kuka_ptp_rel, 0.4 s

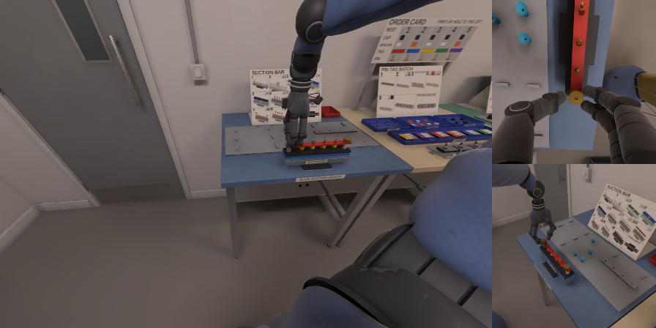R joints -7 133 14 127 -64 34 -14, 535 -452 107, -1 0 -100, -93 38 1, 26, tips 0 -25 177, 15 23 178, -15 23 178. Torso joints 460. Base. Camera 129 -47 429, 69 -36 -63, -47 -88 0

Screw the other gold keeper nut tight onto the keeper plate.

PTP_REL {A1 0.77, A2 1.99, A3 -1.90, A4 0.45, A5 2.74, A6 0.05, A7 -40.13}
GRIP(25.1)
